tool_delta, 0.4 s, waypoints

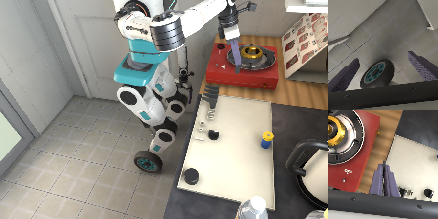R 258 541 821, 30 95 -3, -10 0 -99, 5. L 53 1224 1382, -4 100 -5, 70 -1 -72, 128. Base. Camera 1512, -5 69 72, 100 8 0

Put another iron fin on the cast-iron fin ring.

R598387495506501481495 L499500500 B500500500
